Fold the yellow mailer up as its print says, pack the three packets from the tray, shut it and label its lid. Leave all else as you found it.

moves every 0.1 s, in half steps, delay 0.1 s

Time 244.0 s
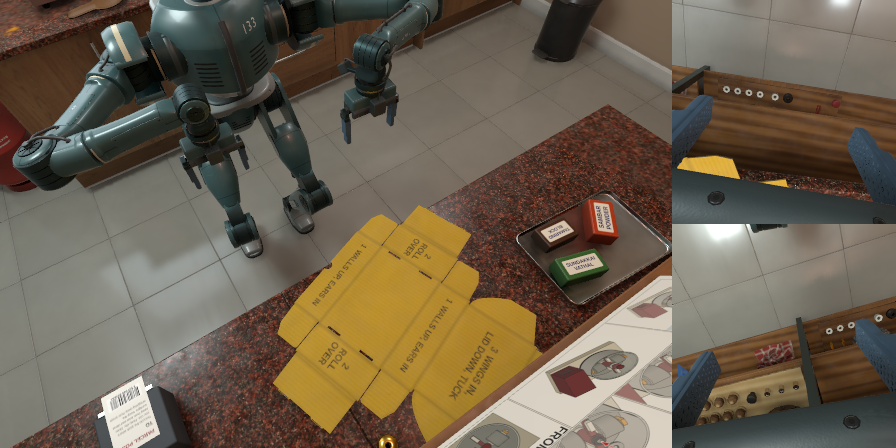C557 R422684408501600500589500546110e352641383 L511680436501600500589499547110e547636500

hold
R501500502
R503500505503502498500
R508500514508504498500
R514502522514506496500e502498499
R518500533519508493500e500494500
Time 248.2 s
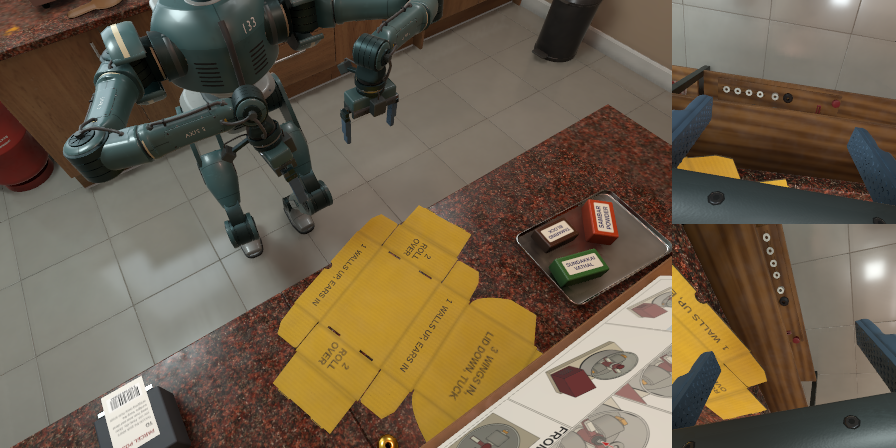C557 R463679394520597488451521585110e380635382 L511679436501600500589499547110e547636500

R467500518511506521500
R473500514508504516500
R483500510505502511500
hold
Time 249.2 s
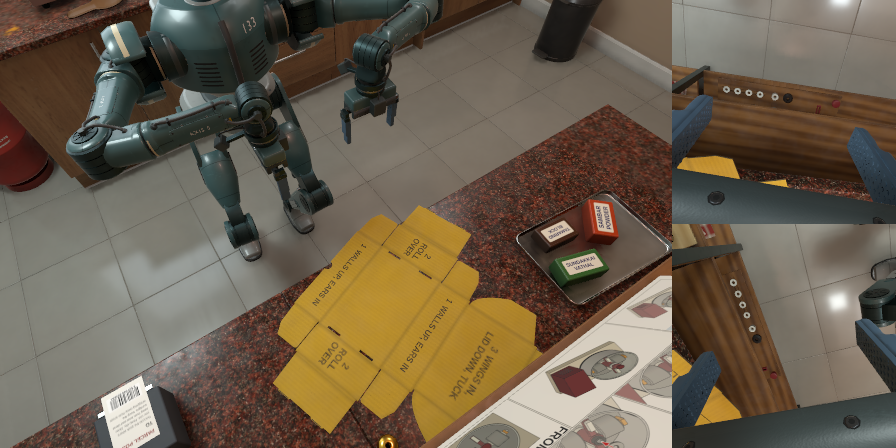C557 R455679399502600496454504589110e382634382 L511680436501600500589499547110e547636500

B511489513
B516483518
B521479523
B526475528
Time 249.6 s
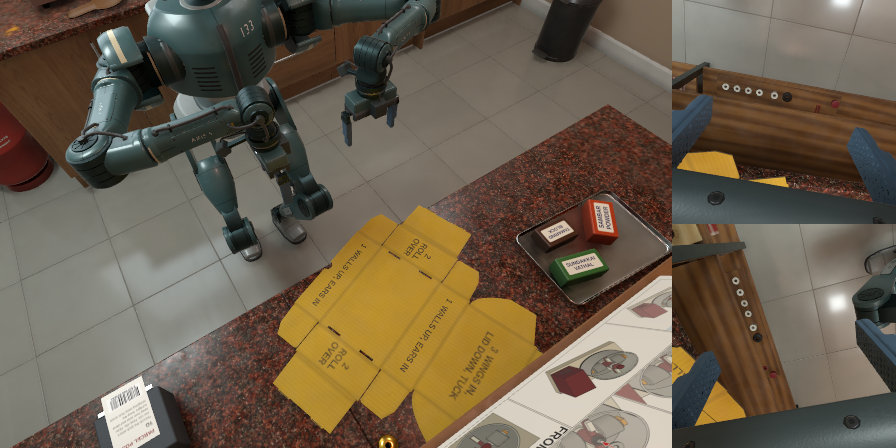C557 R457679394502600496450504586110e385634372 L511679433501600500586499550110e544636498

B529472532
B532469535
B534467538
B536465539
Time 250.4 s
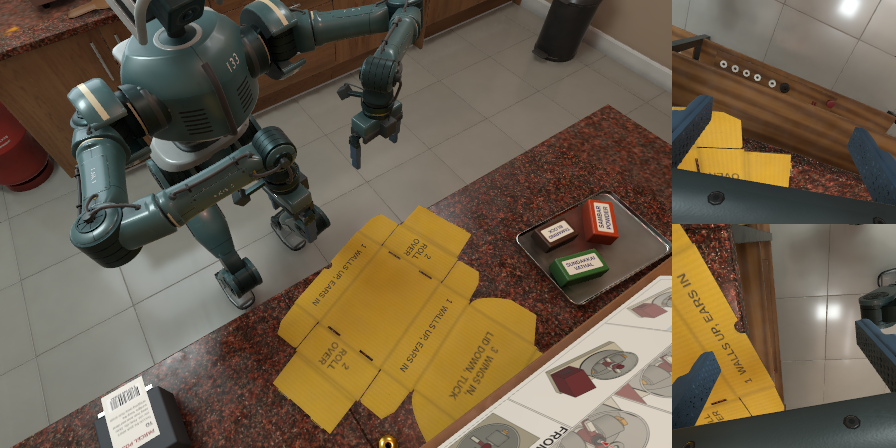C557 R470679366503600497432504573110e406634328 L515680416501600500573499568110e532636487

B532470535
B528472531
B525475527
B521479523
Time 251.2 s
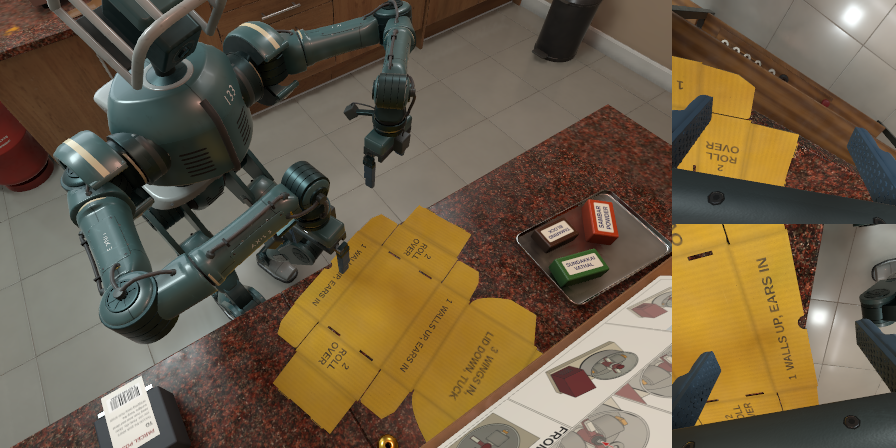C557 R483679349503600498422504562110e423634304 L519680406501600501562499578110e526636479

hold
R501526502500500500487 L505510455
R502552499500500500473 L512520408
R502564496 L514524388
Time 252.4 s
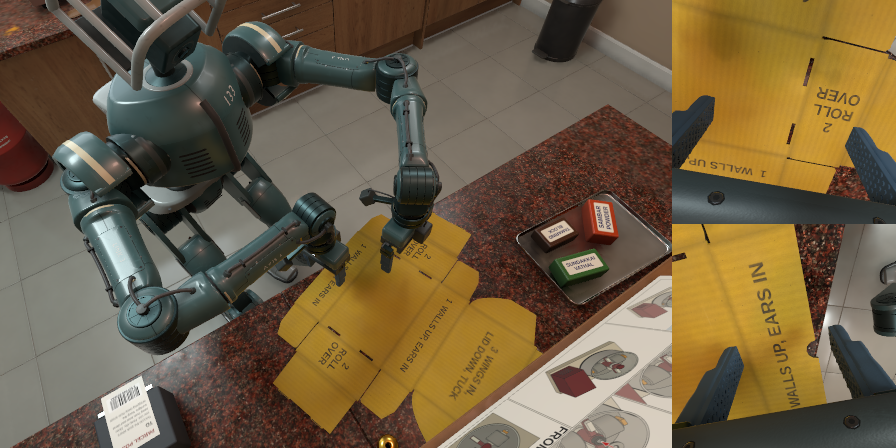C557 R484699349503600497422504563070e424644304 L526690355499600501563500578107e523638429

L509562438497500499497
L506548468
L503518489
L502500499
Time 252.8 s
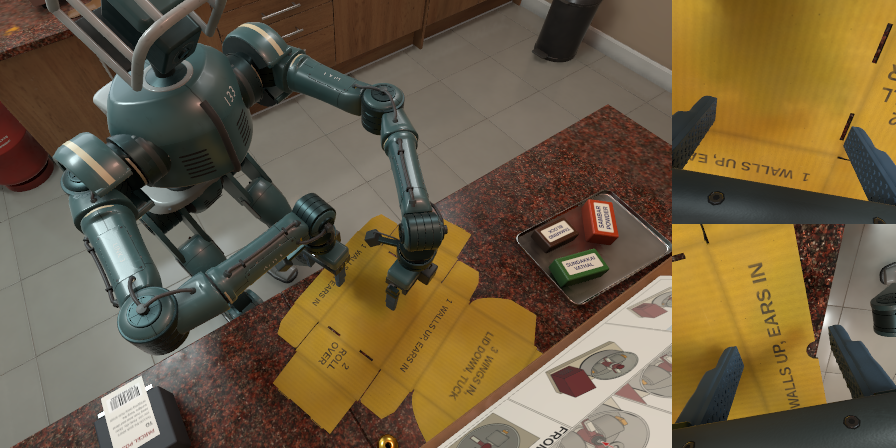C557 R484699349503600497422504563070e424644304 L527701341499600500563500578104e516644415

hold
hold
hold
R500530500 L500518500
R499558498 L500536500
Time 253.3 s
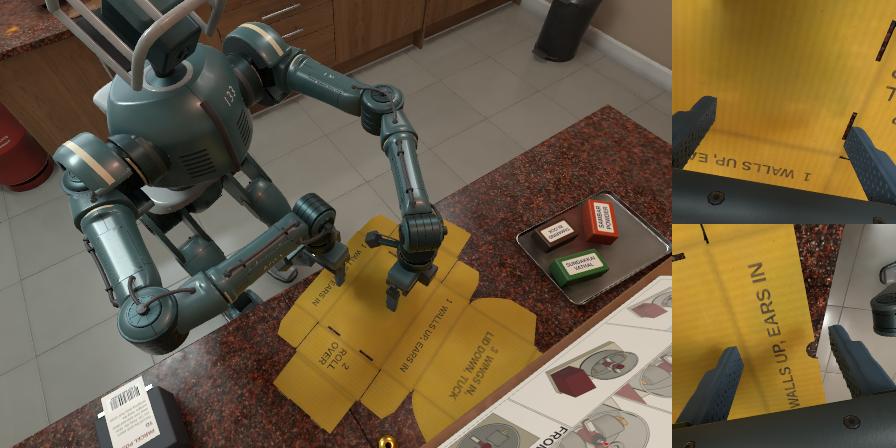C557 R484699349503600497422504563070e424644304 L527701341500600500563500578104e516644415

R501560497 L500544500
R503544498 L500540500
R507524496 L499536503502500496500
R510512494 L499532506504500495500
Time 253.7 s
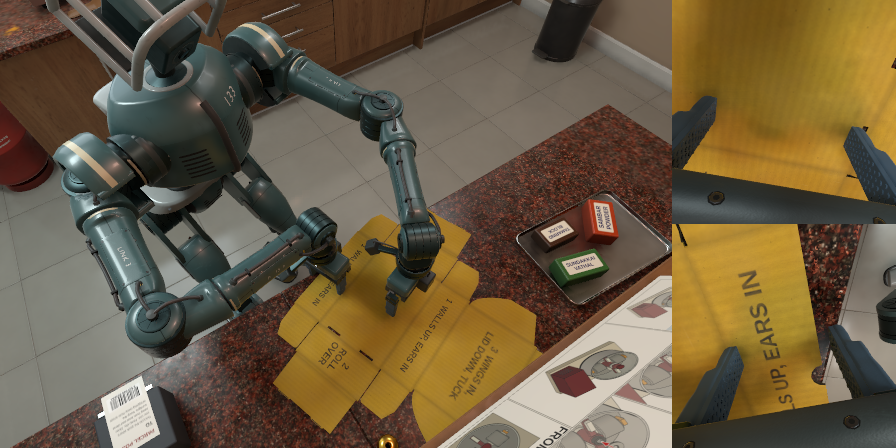C557 R484710348503600497422504563070e424650304 L527709341500600500563500578104e515648415

R514512489 L500532507505500497500
R518514487 L499542510508500498500
R518514484 L499544510
R517514485
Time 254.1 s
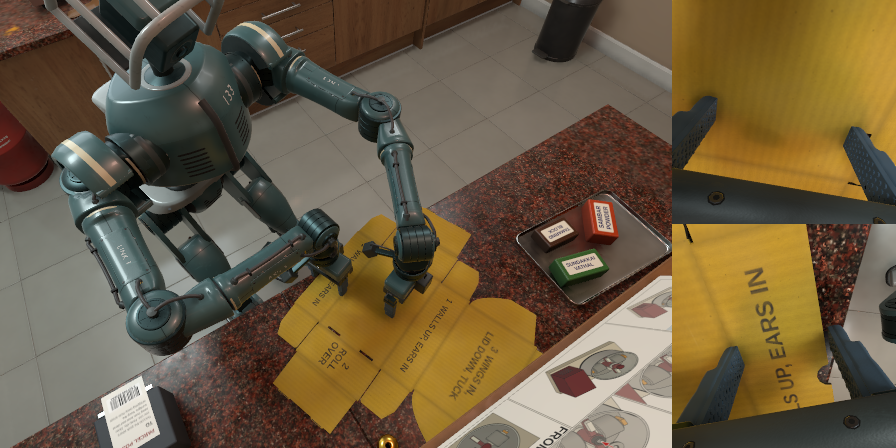C557 R485710348503600497422504563072e424650305 L527710341502600500562499578103e515649415

R517514485
hold
hold
R515502486499500498500
R515492486498500497500
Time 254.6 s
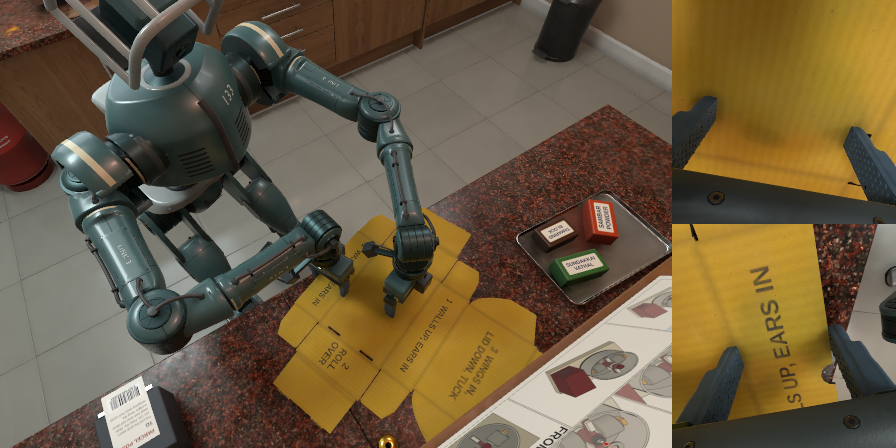C557 R486710347503600498422504562070e424650305 L527710341502600500562499578103e515649415

R513484487497500495500e498480497
R515474486494502490500
R517470485490502487500
R518468484490502487506
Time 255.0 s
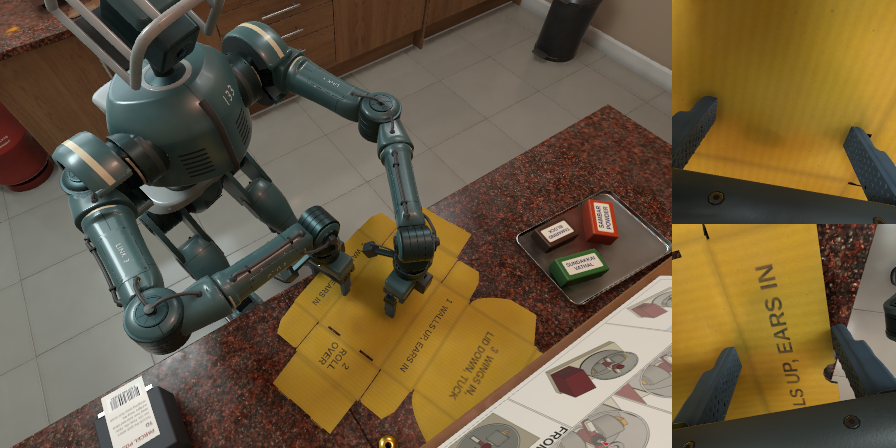C557 R486706347507600494422509562074e424647304 L527710341502600500562499578103e515649415

R522466482489502486500
R524466478488500484500
R528470476489500486500
R528476476490502487500
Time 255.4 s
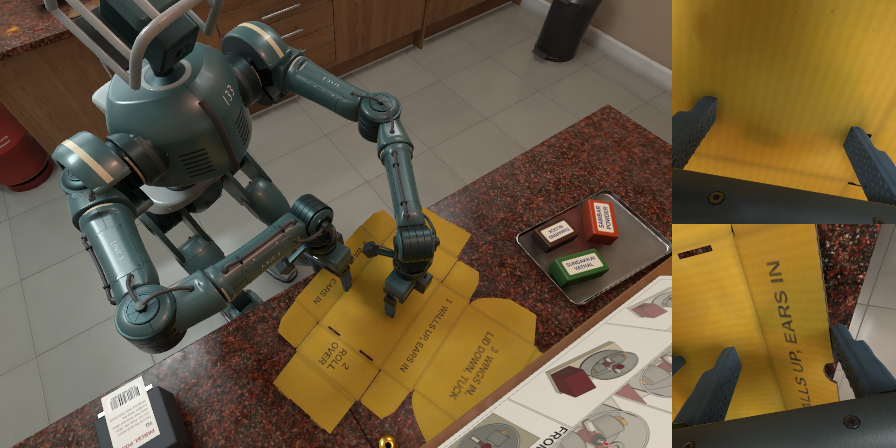C557 R488699346513599490423517561073e424644304 L527710341502600500562499578103e515649415

R524486478
hold
hold
hold
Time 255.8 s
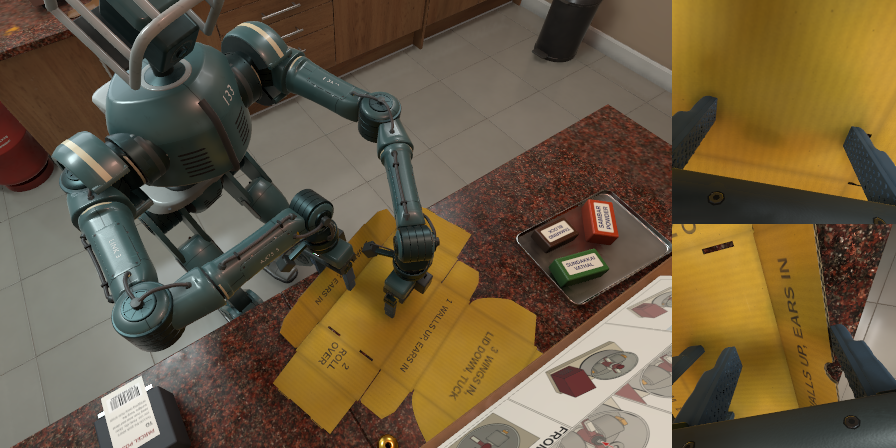C557 R489696344515598488423520561073e424641304 L527710341502600500562499578103e515649415

R495514503491502489500
R477524516487502482500
R473542521487500482500
R478552518491500489500
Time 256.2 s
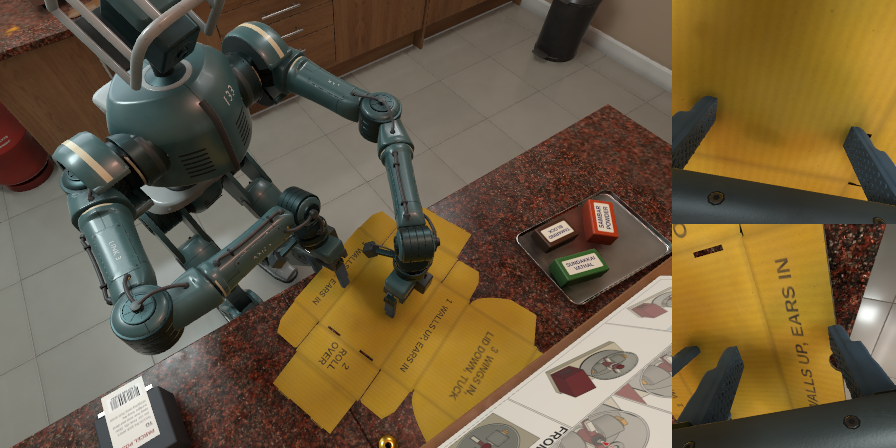C557 R486699347523595481426530560070e423642303 L527710341502600500562499578103e515649415

R495538503497500495500
R514514489
R520490483499500498500
R518476487496500498500
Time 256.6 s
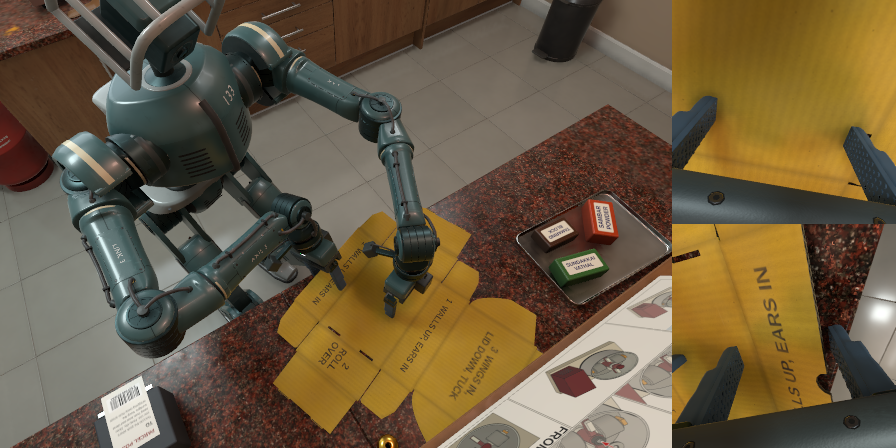C557 R486704347527594478427535559070e422645303 L527710341502600500562499578103e515649415

R519464486493500493500
R524460478490500487492e496468498
R530460461486500481500e489470493 Le494514494
R535466443481500477486
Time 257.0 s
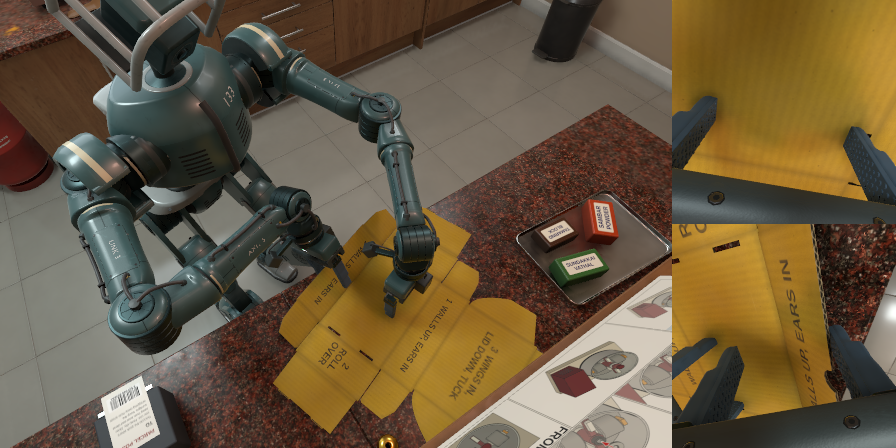C557 R490696343535589471430545556064e421640303 L527710341502600500562499578103e515649415

R535480431485500479500
R534498425489500486500
R539518429493502493500
R544536442
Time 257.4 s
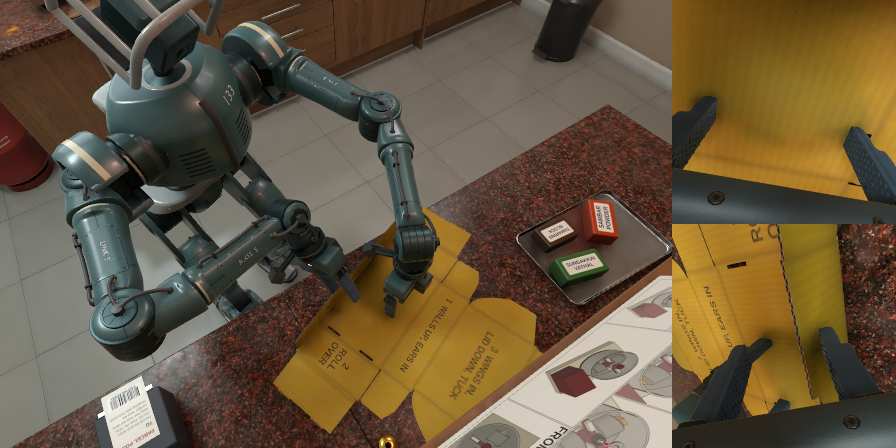C557 R495693331544583465436556552056e418639300 L527710341502600500562499578103e515649415

R540544459497500499500 L501544509
R525542473498500501500 L500544507506500499500
R500510493500500504500 L500544504506500501500
R477484509505500509500 L501544502504502502500
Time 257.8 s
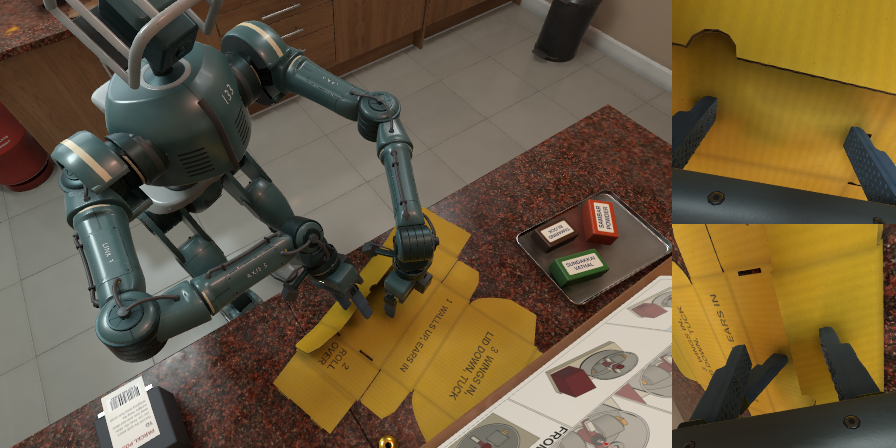C557 R500698327543583466435555552055e418642300 L527710341502600500562499578103e515649415

R452480525507500512500e483476492 L500542500502500503500
R435488528511500514500 L502542499499500503500
R428508502515498512500
R426520468516496511500
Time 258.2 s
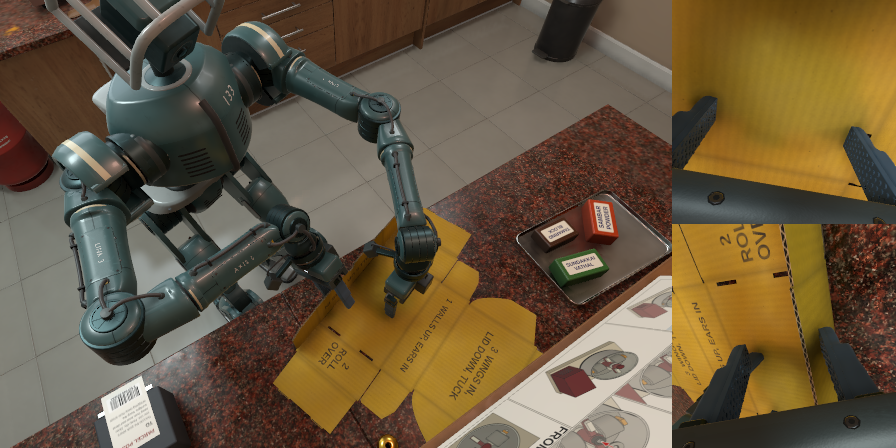C557 R487695331536589473431545556055e411640297 L527710341501600500562499578103e515649414

R428526441519496507500
R440524429519496505500
R472514428517496508500
R507500432515498512500
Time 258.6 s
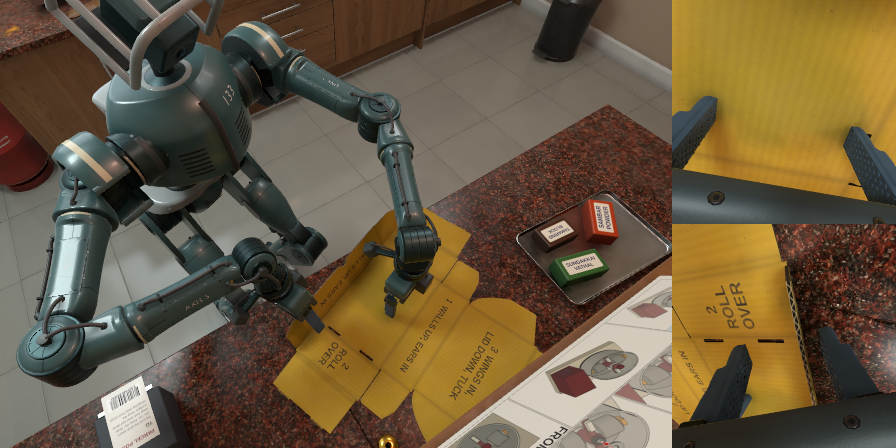C557 R475698317532594486427534559055e391642292 L527710341501600500562499578103e515649414

R543492448511500510500
R563490466e547488508
R574492490504506502500
R574492509504512500500
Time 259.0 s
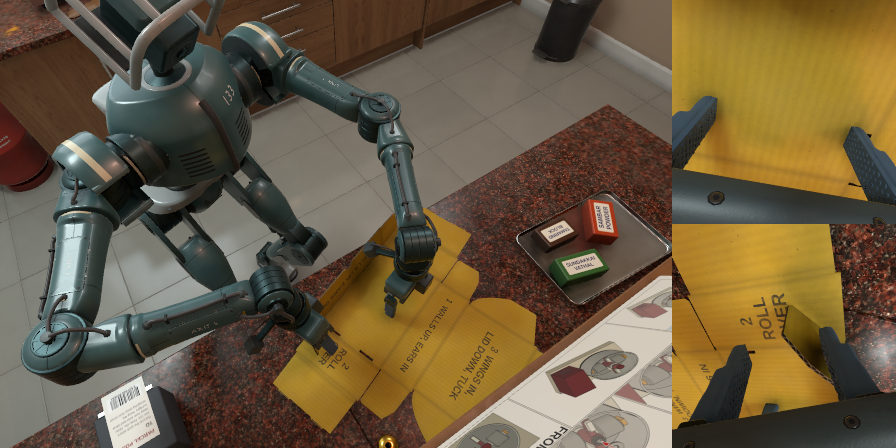C557 R484696310528595491426528561056e396641292 L527710341501600500562499578103e515649414

R560500524506522499500
R542504533508530498500
R522508540511532498500
R509510537512534500500
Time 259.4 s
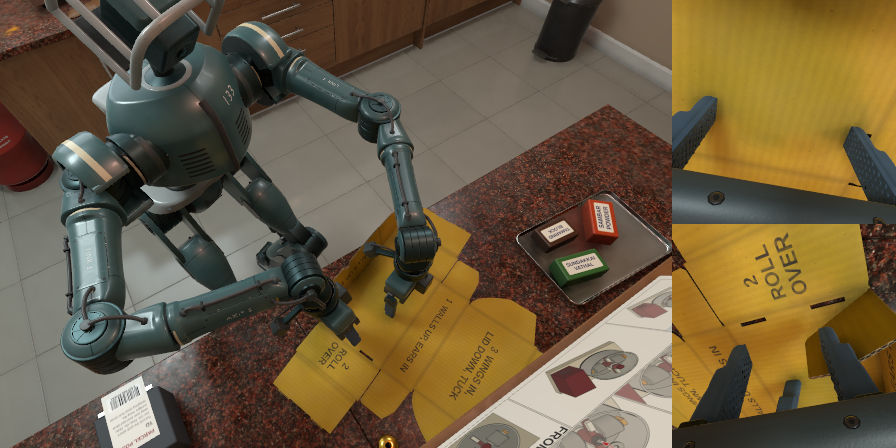C557 R494695316528596491438525574055e408641296 L527710341501600500562499578103e515649414

R492508495514534503500
R475504447515532505500
R452506433516534507500e449498482 Le499522503
R443512446517534508500e445500482
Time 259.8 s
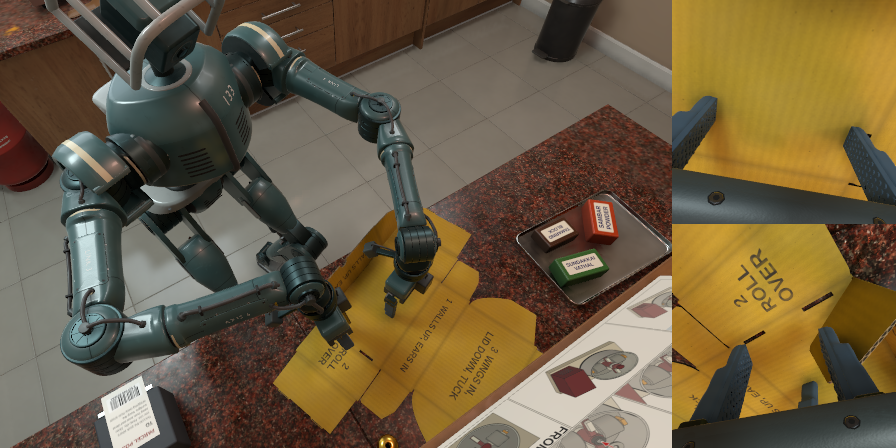C557 R489696311523597495461514591055e404642295 L527710341501600500562499578103e515649414

R455516453514534508500e459502490
R473516456511536507496
R496514455509536506500
R514512454508536505494
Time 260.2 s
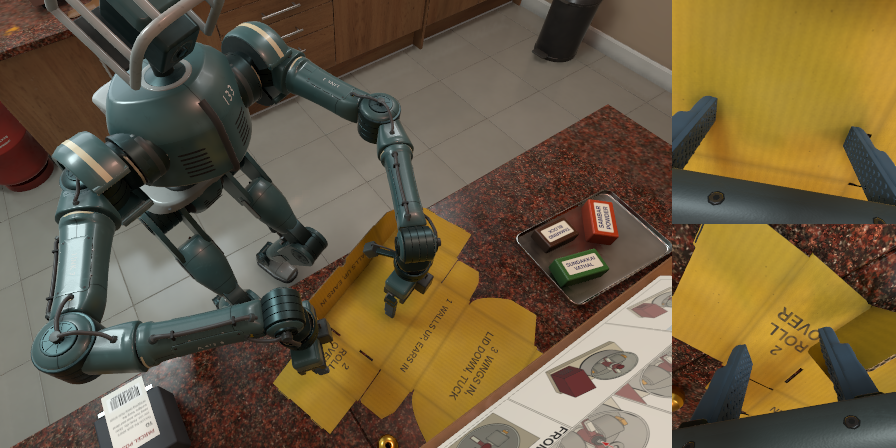C557 R482698302518598498486504599051e398642293 L527710341501600500562499578103e515650414

R529512459508538502500
R537514465508538502500
R542514469507536503500
R544514473507536503495
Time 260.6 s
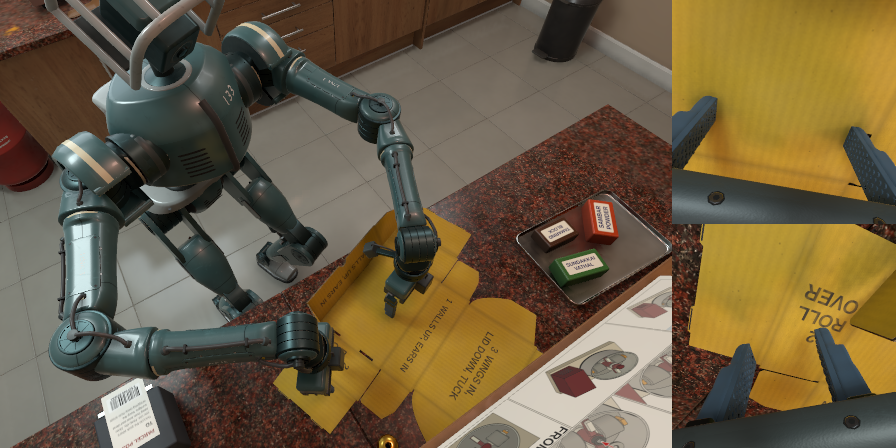C557 R487699295516599499511499599049e403644294 L527710341501600500562499578103e515649414

R546516472508538502500
R546516472508538502500
R546516472507538503500
R546514472507536503496
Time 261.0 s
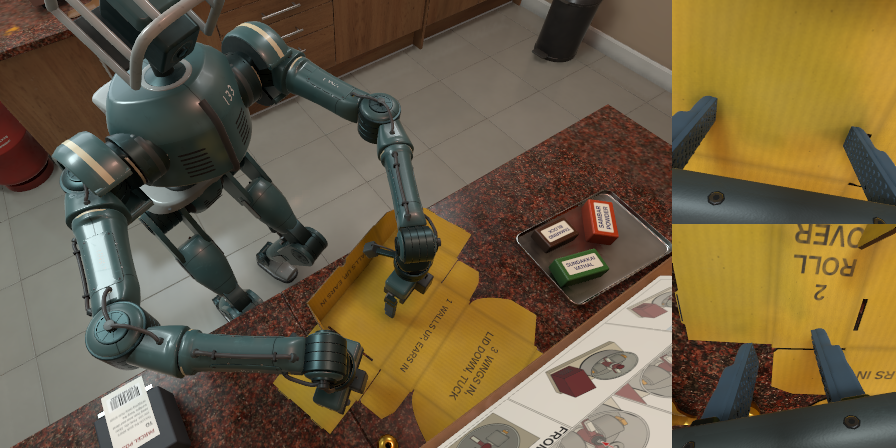C557 R496701290514599501539493592044e414646298 L527710341501600500562499578103e515649414

R543518474508536502500
R539524479508534502500
R528538485503522501500
R517546494
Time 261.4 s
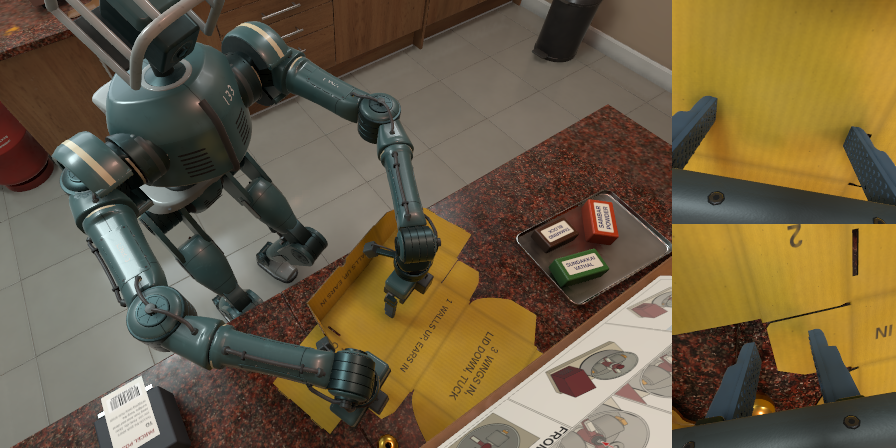C557 R505706285513599503561489578040e427649307 L527710341501600500562499578103e515649414

R513534502
R514516508
R517514513
R519512516 L501542497
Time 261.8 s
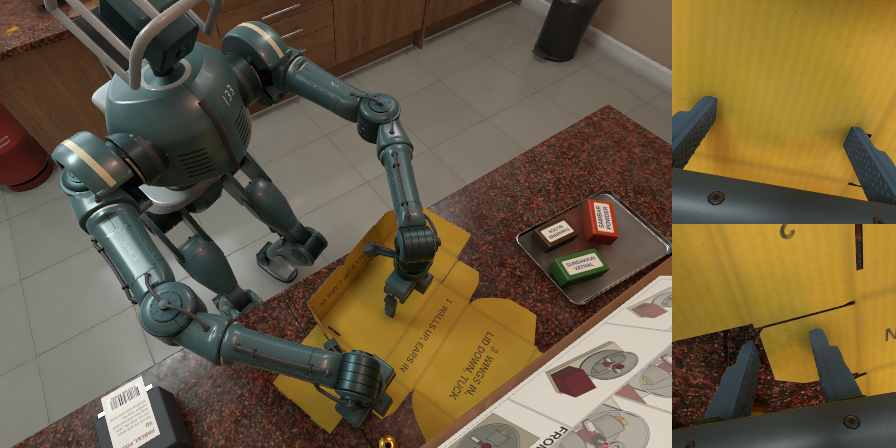C557 R506709285513599501562491578042e429650308 L527710341501600500562499578103e515650414

R517512516
Re504498502
hold
hold
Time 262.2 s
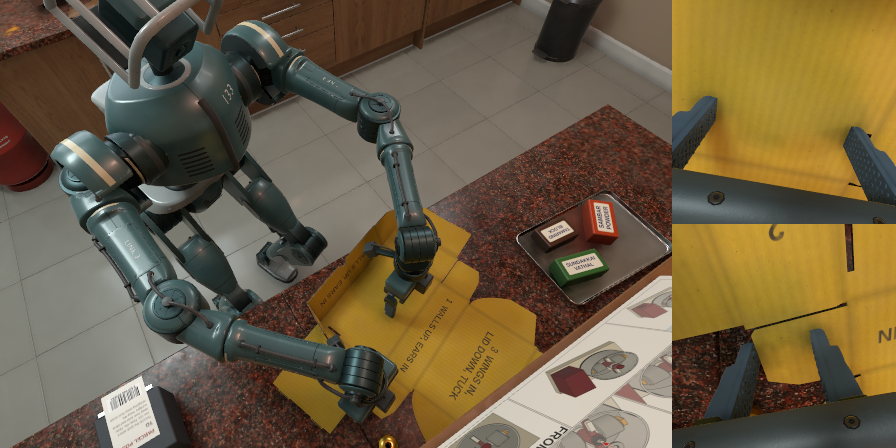C557 R507709286512599500563492578042e430650309 L527710341501600500562499578103e515649414

R512502512
R513490513
R516476514509498495500
R517468516514496492500
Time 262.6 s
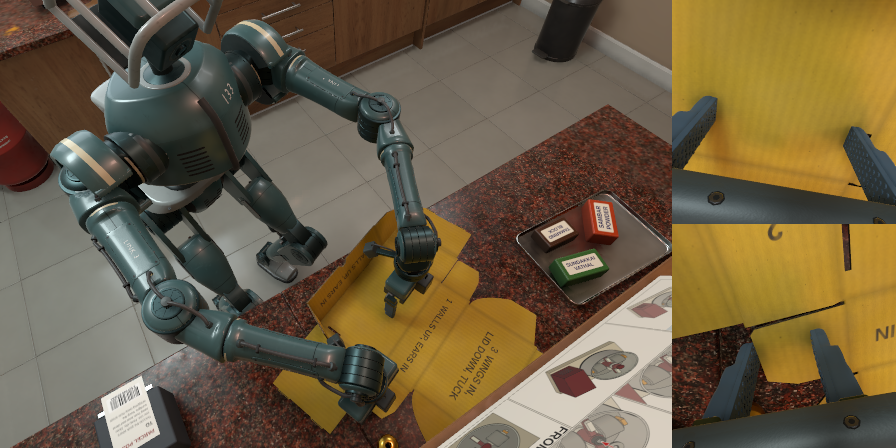C557 R507707286513599501563492578043e430649309 L527710341501600500562499578103e515649414

R520466521516496488500
R522464524516498488500
R526470526513498490507
R527478528512496493500
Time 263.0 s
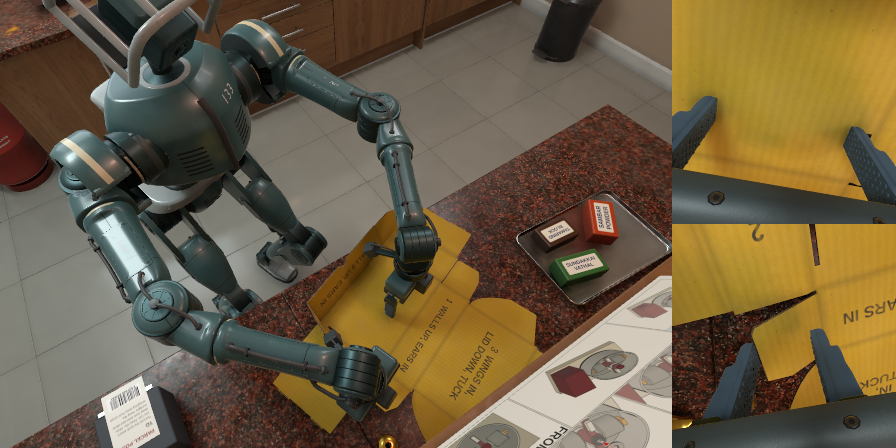C557 R509698289519598509561481577043e428646307 L527710341501600500562499578103e515649414

R521492522
R516506514507498496500
hold
hold
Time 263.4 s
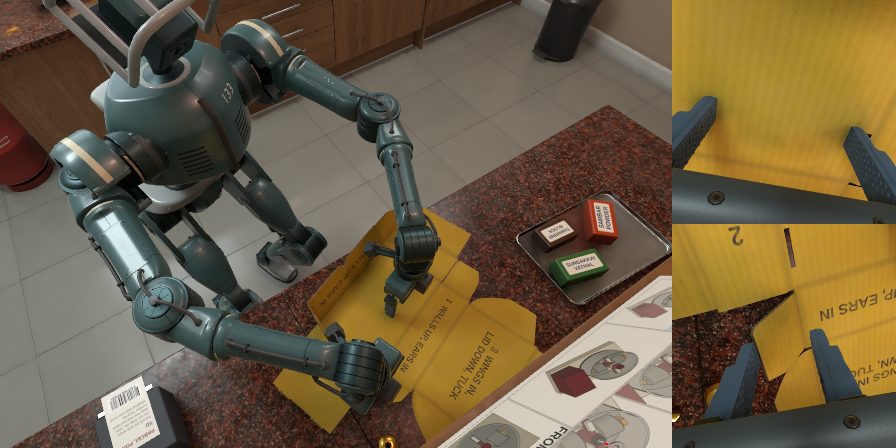C557 R510695291521597512560478577042e429645308 L527710341501600500562499578103e515649414

hold
hold
R495528489509498495500
R479542470513498490500
R477558467514498489500
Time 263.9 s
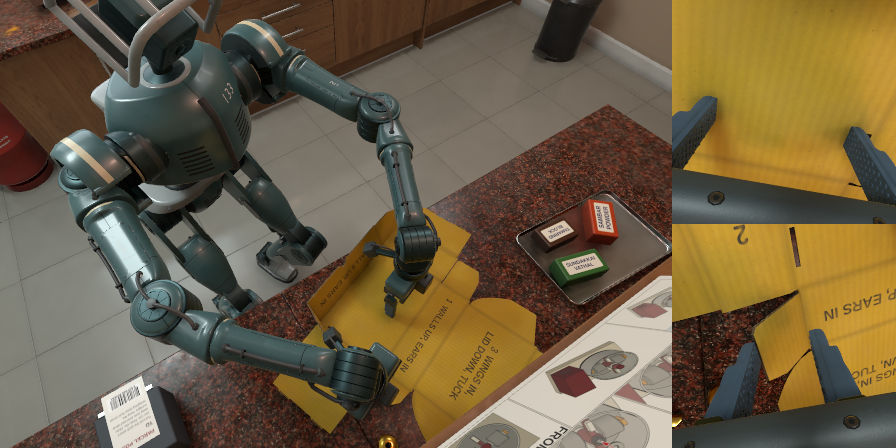C557 R509697289523596515559474576041e428646307 L527710341501600500562499578103e515649414

R485558476512498493500
R500540493507500496500
R512514509
R517490516
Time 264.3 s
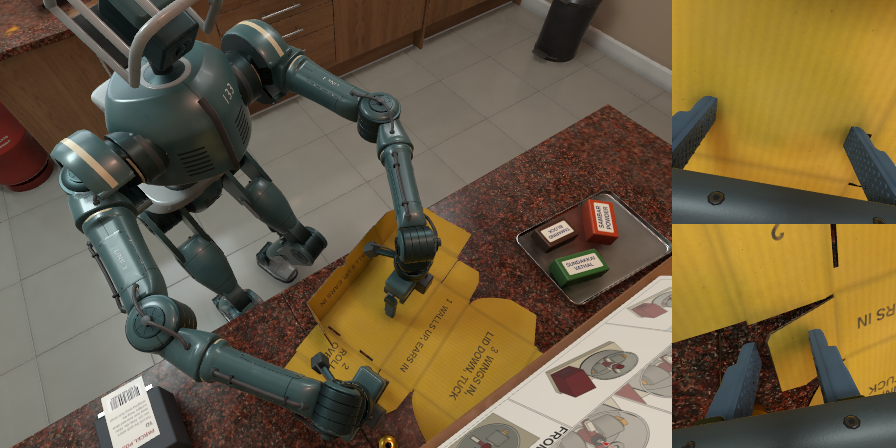C557 R507706287528594521557466575040e423653305 L527710341501600500562499578103e515649414

R516474514
R523462521e514470503
R532456532502498499500
R541462543505498497500
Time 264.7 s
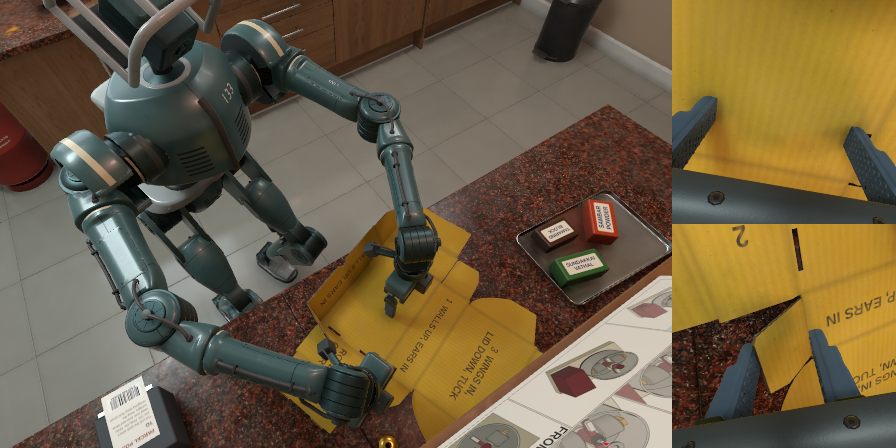C557 R511697292528594521556466575040e426647306 L527710341501600500562499578103e515649414

R544474548509500495500
R546492552517498490500
R545510550521498485500
R542534545518498487500
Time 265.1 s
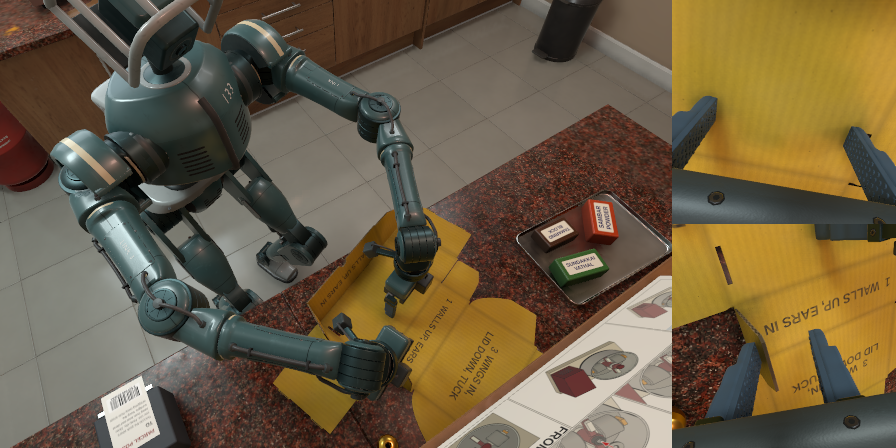C557 R519693302534589529553456572040e429647308 L527710341501600500562499578103e515649414

R539546540513498490500
R527552528
R513542510
R496504486494502506500
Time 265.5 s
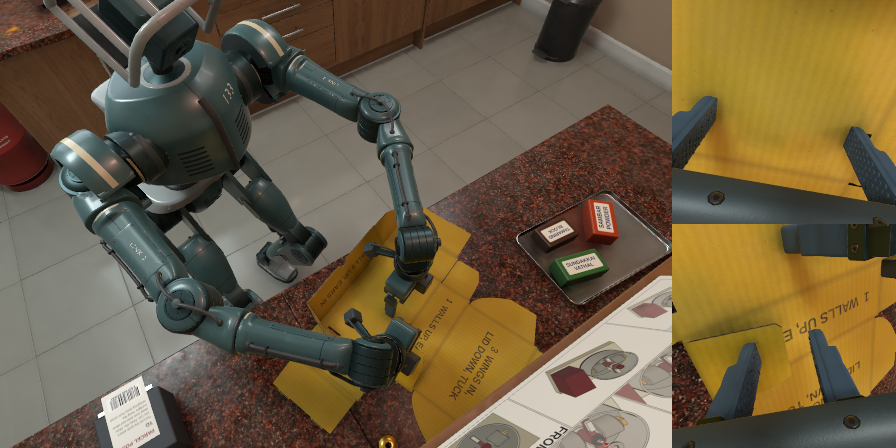C557 R525701310539585536550448570040e433654312 L527710341501600500562499578103e515649414

R476468465487502513500
R456464455480502517500
R440484460477502519500e459464460
R422502480478502518500e431476449
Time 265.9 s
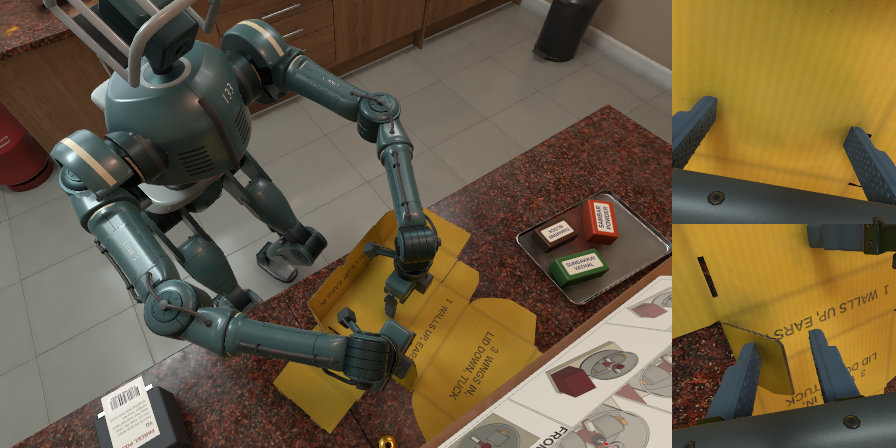C557 R518696303531592525555461574040e430650309 L527710341501600500562499578103e515649414

R408512496484502517500
R405520483491502515500
R409524460493500516500
R412526444494500518500
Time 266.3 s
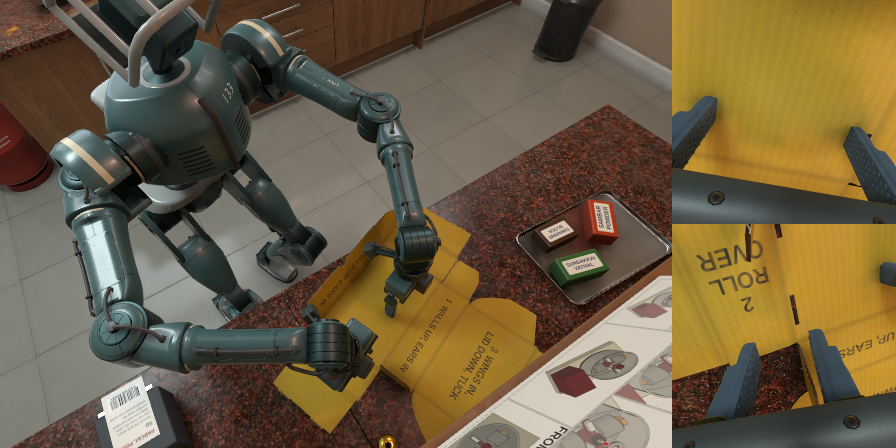C557 R498697300521597514560476577040e414647299 L527710341501600500562499578103e515649414

R412528441494500518500
R415528442495500515500e439496481
R420532446495500515500e448494485
R450540465497500511500
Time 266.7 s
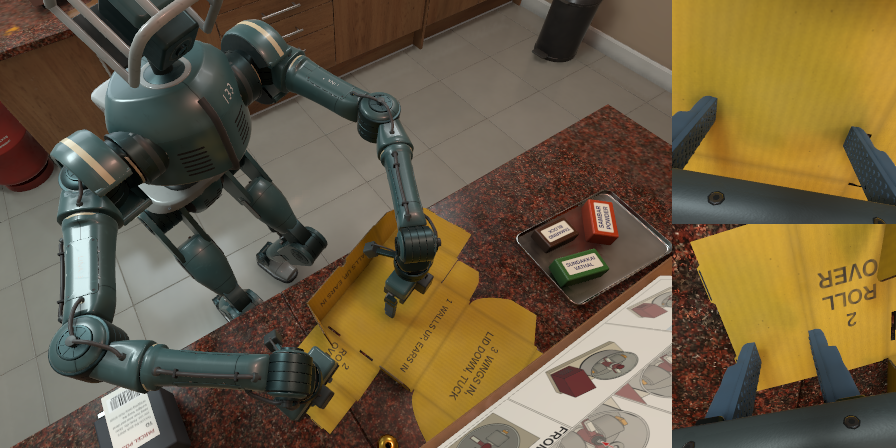C557 R479702288510599509562487577040e401647294 L527710341501600500562499578103e515649414

R482548485
R504536502
R513516510
R517506513
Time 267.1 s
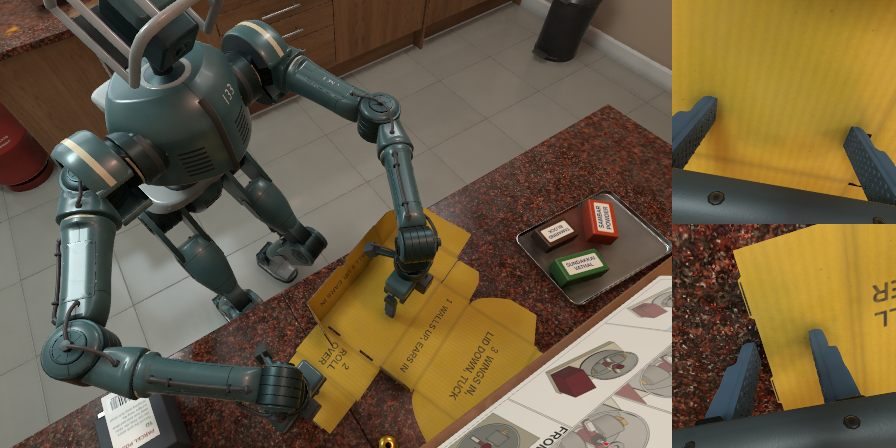C557 R474709286507599508562490577040e397649293 L527710341501600500562499578103e515649414

R517506513
R515504512
hold
hold
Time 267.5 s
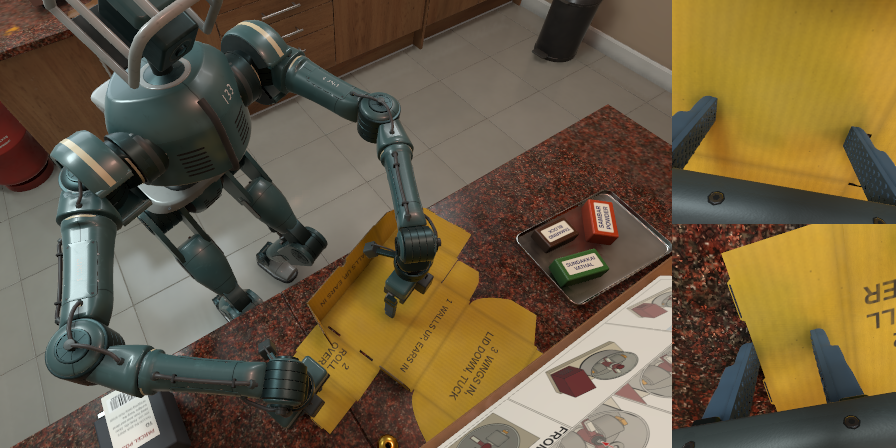C557 R475709287506600507563491577043e399649293 L527710341501600500562499578103e515649414

R502498496
R493496485
R493504485
R499516491
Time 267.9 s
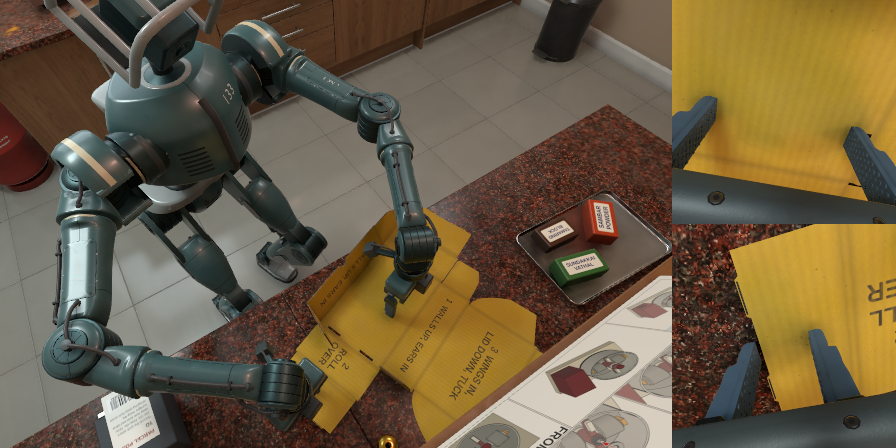C557 R474708285507599508562490578040e398648293 L527710341501600500562499578103e515649414

R508516502
R512510509
R516510514
R517510516
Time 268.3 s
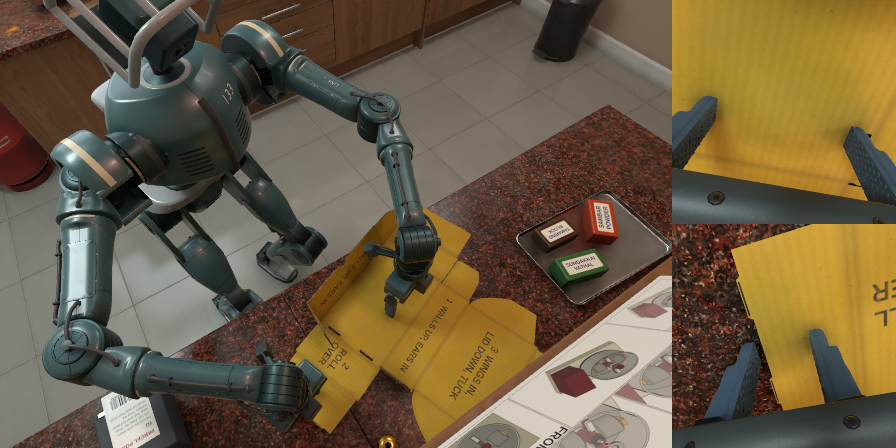C557 R474709286506600507563490577041e398649293 L527710341501600500562499578103e515649414

R513510510
hold
hold
R512504509
R513500510
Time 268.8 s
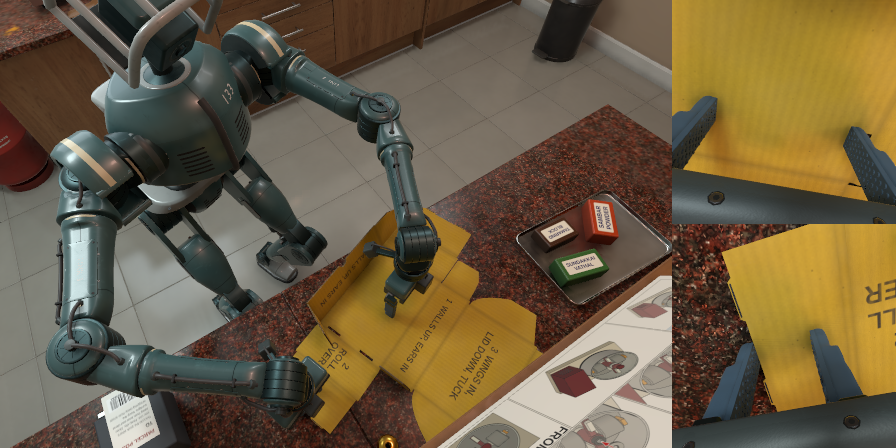C557 R475709286506600507563491577042e399649293 L527710341501600500562499578103e515649414

R513494510
R513488510
R515478512507498493500
R517468516513498490500
